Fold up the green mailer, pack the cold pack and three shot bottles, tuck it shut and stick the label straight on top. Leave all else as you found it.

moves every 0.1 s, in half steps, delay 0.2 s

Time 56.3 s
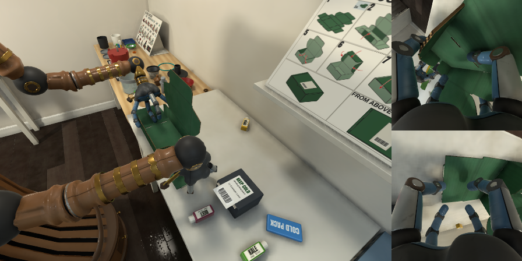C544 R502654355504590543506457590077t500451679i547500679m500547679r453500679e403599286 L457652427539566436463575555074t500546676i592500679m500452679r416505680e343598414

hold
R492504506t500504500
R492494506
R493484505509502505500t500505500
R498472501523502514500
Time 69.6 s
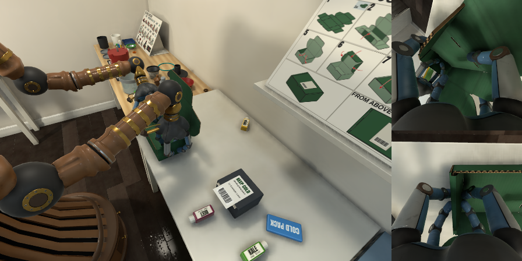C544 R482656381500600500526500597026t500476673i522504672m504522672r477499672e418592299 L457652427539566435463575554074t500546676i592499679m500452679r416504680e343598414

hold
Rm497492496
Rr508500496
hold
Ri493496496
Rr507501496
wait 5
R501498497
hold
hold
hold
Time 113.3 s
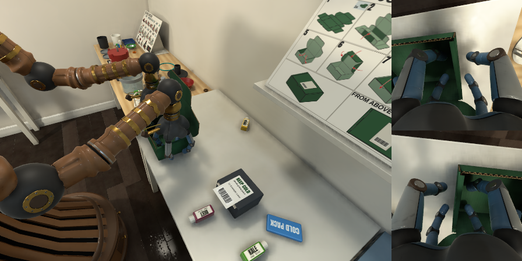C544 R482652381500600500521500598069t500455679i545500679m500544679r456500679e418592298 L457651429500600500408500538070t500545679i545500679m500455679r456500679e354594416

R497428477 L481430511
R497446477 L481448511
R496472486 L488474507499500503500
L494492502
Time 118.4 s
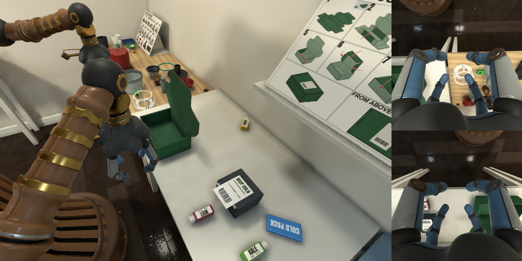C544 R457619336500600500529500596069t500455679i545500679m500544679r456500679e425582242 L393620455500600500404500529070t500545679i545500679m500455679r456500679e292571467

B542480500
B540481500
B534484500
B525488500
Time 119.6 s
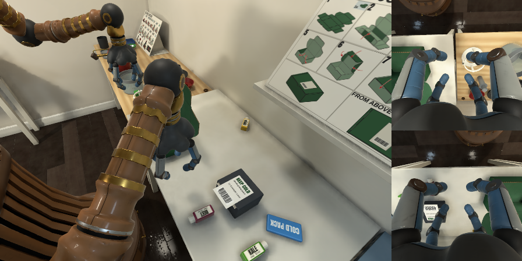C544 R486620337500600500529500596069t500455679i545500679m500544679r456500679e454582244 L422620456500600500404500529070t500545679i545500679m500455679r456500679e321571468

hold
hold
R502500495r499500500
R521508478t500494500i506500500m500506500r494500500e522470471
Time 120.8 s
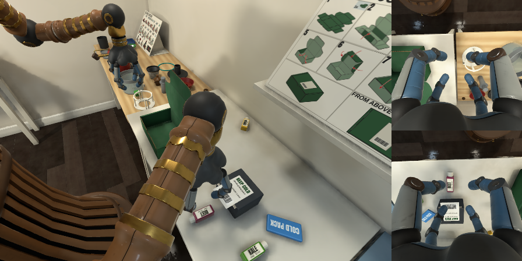C544 R509627317500600500530500595081t500449679i551500679m500550679r450500679e460567226 L423620456500600500404500529070t500545679i545500679m500455679r456500679e321571468

R591530424
R588532427499502498500e519478494
R586532432e519486503
R574528444498502496500e513500514
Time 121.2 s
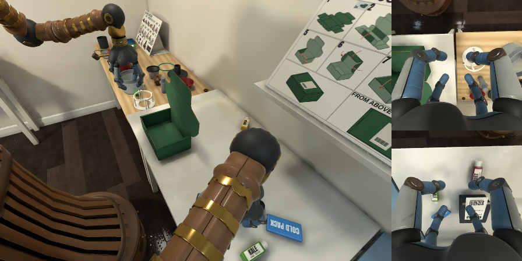C544 R529634300499600501529500596081t500449679i551500679m500550679r449500679e461562221 L423620456500600500404500529070t500545679i545500679m500455679r456500679e321571468

R555524457e513502514
R532514473498502496500e510498509
R511504491
hold
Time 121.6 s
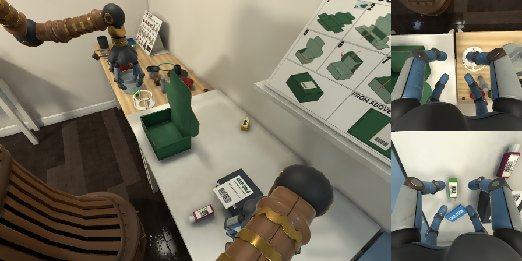C544 R546640288499600500530500595081t500449679i551500679m500550679r449500679e465560223 L423620456500600500404500529070t500545679i545500679m500455679r456500679e321571468

hold
hold
hold
hold
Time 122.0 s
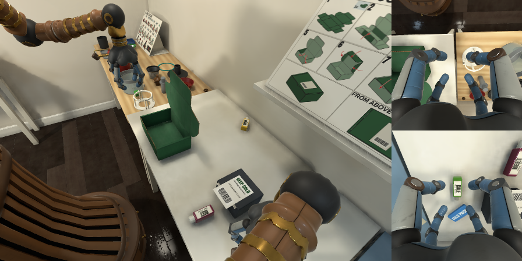C544 R548641286500600500531500595081t500449679i551500679m500550679r449500679e465560223 L423620456500600500404500529070t500545679i545500679m500455679r456500679e321571468

R497498503
hold
hold
R498502501t500501500m500499500r501500500
R499530503t500507500i494500500m500493500r507500500
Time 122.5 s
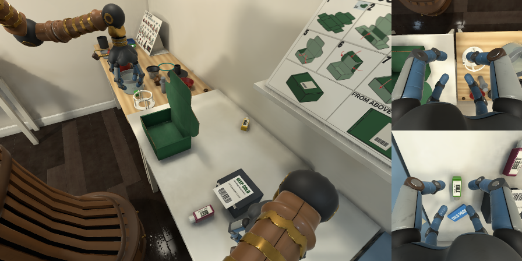C544 R548641287500600500531500595081t500449679i551500679m500550679r449500679e465560223 L423620456500600500404500529070t500545679i545500679m500455679r456500679e321571468

R497558503503500501500t500512500i489500500m500488500r512500500
R497564503t500513500i489500500m500487500r513500500
R498554501t500513500i488500500m500487500r513500500
R498542501499500498500t500512500i488500500m500487500r513500500
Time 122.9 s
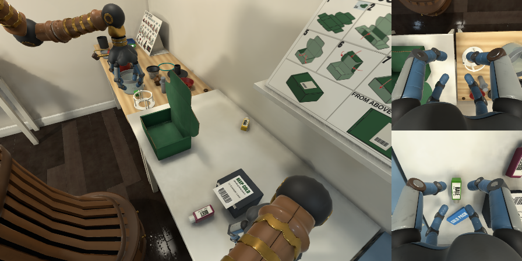C544 R547648287499600501531500595070t500456679i546500679m500545679r454500679e464562226 L423620456500600500404500529070t500545679i545500679m500455679r456500679e321571468

R498528501t500506500i489500500m500494500r506500500
R498512501t500498500i495500500
R497504499t500505497i494499497m499492496r507501496
R497502499t500511495i489498494m499485493r515502493
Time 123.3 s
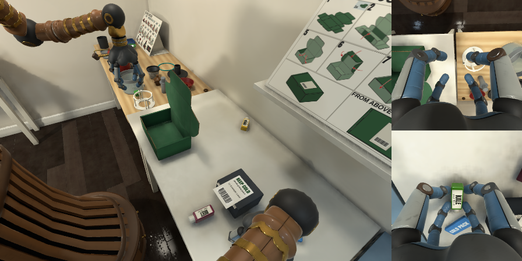C544 R548658288499600501531499595043t500469680i534501679m500532680r468499680e464566229 L423620456500600500404500529070t500545679i545500679m500455679r456500679e321571468

Rt500516493i483498491m499480490r520502490
Ri483497491
Rm497481490
Ri483496492r517504492
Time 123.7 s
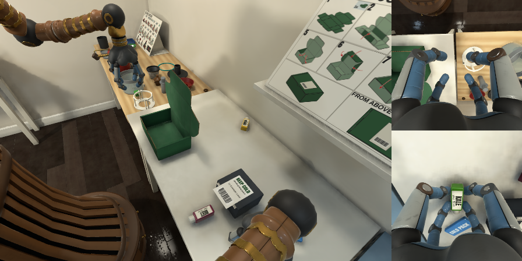C544 R548658288500600501531500595040t500470678i532502678m501530678r470498678e464566229 L423620456500600500404500529070t500545679i545500679m500455679r456500679e321571468

Ri483495492m496481491
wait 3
R498496501i483494492m495482491r516506492
R498482501e509490496
R499466498
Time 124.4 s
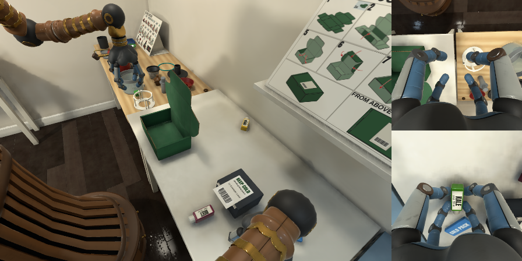C544 R548658288500600501531500595039t500471678i531502677m502529678r471498677e463566229 L423620456500600500404500529070t500545679i545500679m500455679r456500679e321571468

R499452498i483492492
R498448501
R498464501
R497486499i483492492m494482492r516507493
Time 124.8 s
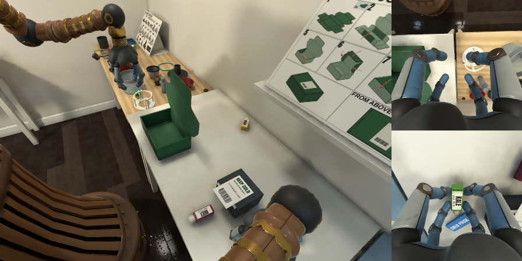C544 R548652287500600501531499595039t500471678i531502677m502529678r471498677e464564227 L423620456500600500404500529070t500545679i545500679m500455679r456500679e321571468

hold
hold
Ri483491492m493481491r516508492
hold
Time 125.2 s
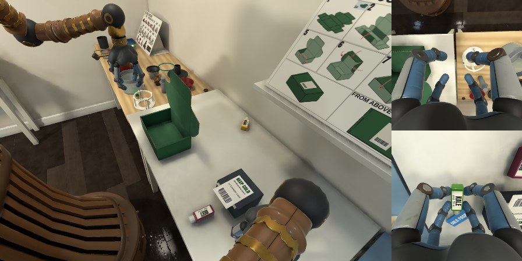C544 R548648288500600501531499595039t500471678i531501678m502530678r471498678e464563226 L423620456500600500404500529070t500545679i545500679m500455679r456500679e321571468

R491486508
R478468525503500501500
R461452545504498500500i483490492m492481491
R445442565506498499500e493502494
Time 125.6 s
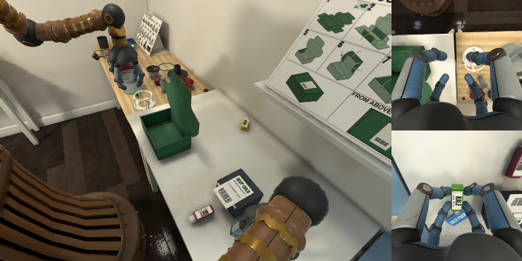C544 R546646289500600501531499595039t500471678i531501678m502530678r471498678e464563225 L423620456500600500404500529070t500545679i545500679m500455679r456500679e321571468

R434444579507498501500
R429452587507496501500
R427464593507498501500i483489491m491482491r516509492
R426472595506498504500
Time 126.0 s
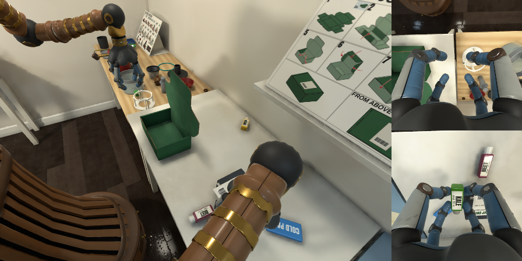C544 R534635304500600506529495595039t500471678i531501678m502529678r471498678e462564224 L423620456500600500404500529070t500545679i545500679m500455679r456500679e321571468

R426478595506498504500e507520536
R424484596506498504500e506522539
R423488594506498504500e506526545
R424492596506500504500e504530550
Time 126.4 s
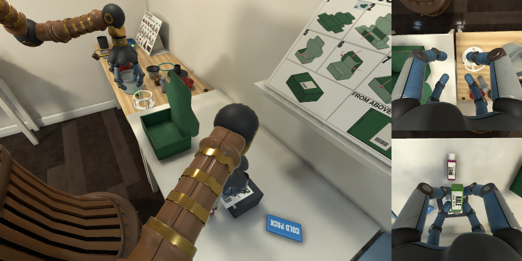C544 R518629324499600510528491596039t500471678i531501678m501530678r471498678e461569230 L423620456500600500404500529070t500545679i545500679m500455679r456500679e322571468

R426494595506500504500i483488492m490482491r516510492e504528555
R426496595506500504500e506528559
R426498595506500504500
R427498594506500504500
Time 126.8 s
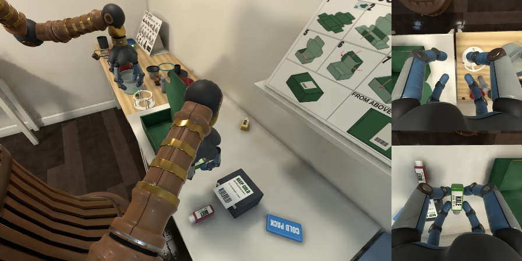C544 R502627345496599514528488595039t500471678i531501678m501530678r471498678e462575241 L423620456500600500404500529070t500545679i545500679m500455679r456500679e321571468

R426498597506498504500
R426498597506498504500t501514493m489482491r516511492
R428498596506500504500
R428500596507500506500
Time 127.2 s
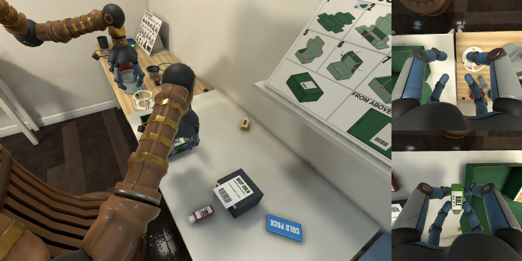C544 R485627367493598517528486595039t500471678i531501678m501530678r471498678e462581255 L423620456500600500404500529070t500545679i545500679m500455679r456500679e322571468

R431500597506500504500e503512577
R433498598505502502500t501514493i483488491m488482490e506506580
R436500599505502502500e530488579
R440502602505500502500e542476582
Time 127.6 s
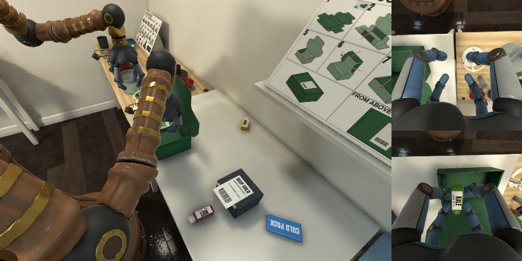C544 R470627389490597520529484594039t500471678i531501678m501530678r471499678e463585273 L423620456500600500404500529070t500545679i545500679m500455679r456500679e322571468

R465518596e528478580
R504548579e507490567
R527574552e485508541
R522590521
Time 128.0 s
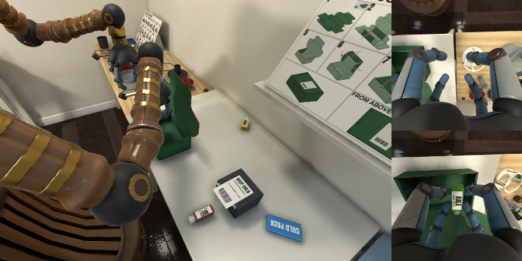C544 R459631411488597520529484594039t500471678i531501678m501530678r471499678e469581291 L423620456500600500404500529070t500545679i545500679m500455679r456500679e322571468

R510588502
R507570495
R504550494
R503536497
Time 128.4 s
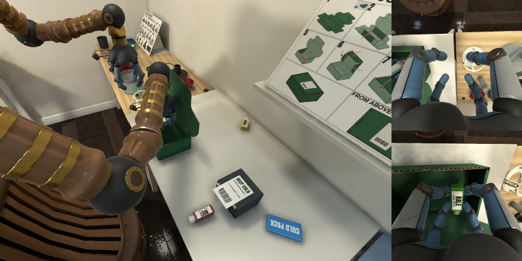C544 R463650416488597521529483594039t500471678i531501678m501530678r471499678e464584297 L423620456500600500404500529070t500545679i545500679m500455679r456500679e322571468

R501522497
hold
hold
hold
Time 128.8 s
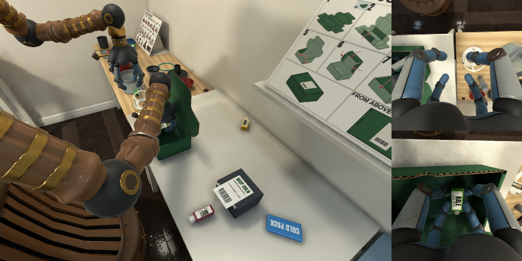C544 R463657416488597522529483594039t500471678i531501678m501530678r471499678e461586297 L423620456500600500404500529070t500545679i545500679m500455679r456500679e321571468

hold
hold
hold
R502498495
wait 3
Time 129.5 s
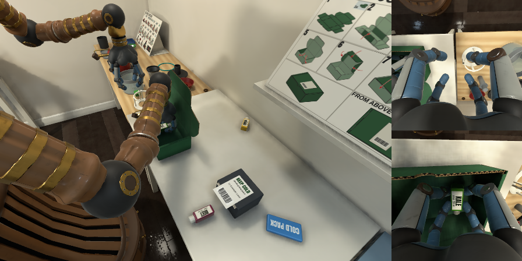C544 R463657416488597522530482594039t500471678i531501678m501530678r471499678e461586296 L423620456500600500404500529070t500545679i545500679m500455679r456500679e321571468

Rt501507496i491496496m496491496r508504496
Rt500499500i499500500m500499500r501500500
Ri501500500m500501500r499500500
Rt500499500i502499500m500502500r498501500
Rt500498500i502499500m499502500r498501500
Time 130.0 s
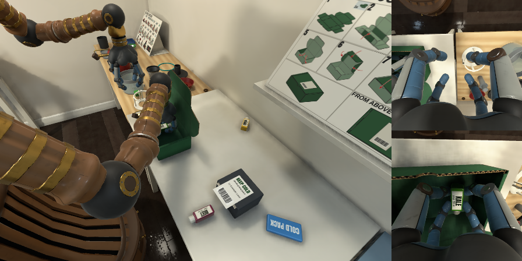C544 R464657415488597522530482594040t500470678i532502678m502530678r470498678e461586296 L423620456500600500404500529070t500545679i545500679m500455679r456500679e321571468

Rt500497500i502499500m499503500r497501500
Rt500490500i509498500m498510500r490502500
Rt500490500i510498500r490502500
Rt500493500
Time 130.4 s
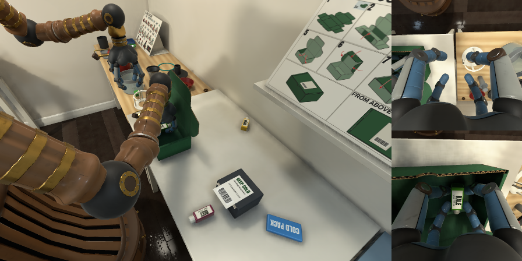C544 R464657415488597522530482594046t500467678i534502678m502533678r468498678e461586296 L423620456500600500404500529070t500545679i545500679m500455679r456500679e321571468

Ri502500501r496501501
hold
hold
R499482498i499500500
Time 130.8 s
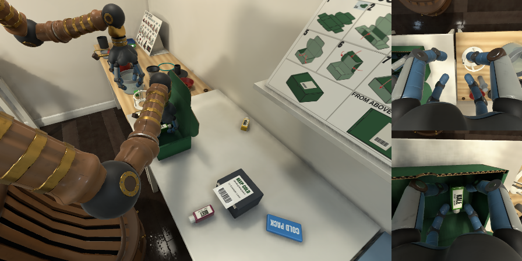C544 R464657415488597522530482594064t500458678i543500679m500542678r458500679e461586296 L423620456500600500404500529070t500545679i545500679m500455679r456500679e321571468

R499452498e519486503
R493420494e525482502
R484398489e524484500
R483404466497500499500e515492485
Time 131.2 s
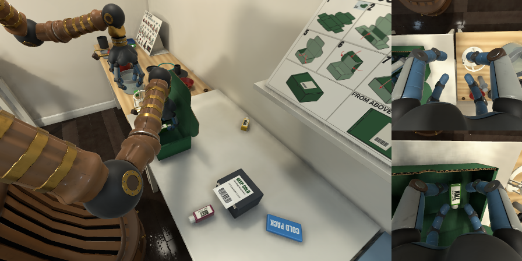C544 R463650415489597522530482594064t500458678i542500679m500542678r458500679e463585296 L423620456500600500404500529070t500545679i545500679m500455679r456500679e321571468

R486432428496502495500e500502454
R507464399495502493500e491508428
R535490389493502490500e492504416
R554504388493502488500e495498413
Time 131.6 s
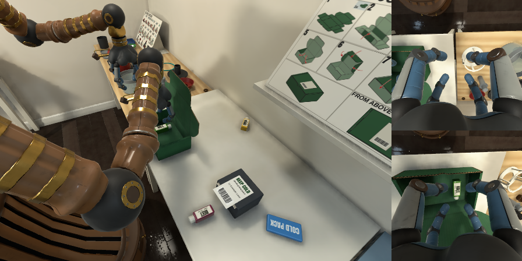C544 R461632405492597521530482594064t500458678i542500679m500542678r458500679e465584290 L423620457500600500404500529070t500545679i545500679m500455679r456500679e321571468

R558508388493502488500e496492410
R557510389493502490500e497484408
R557512389493502490500e496478406
R558512388495502489500e495472402
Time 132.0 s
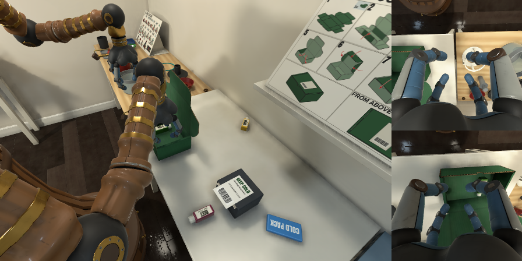C544 R473632381501598519530482594064t500458678i542500679m500542678r458500679e462584269 L423620456500600500404500529070t500545679i545500679m500455679r456500679e321571468

R559512385495502489500
R559512385496502491500
R558512388496504491500
R558512388494504492500
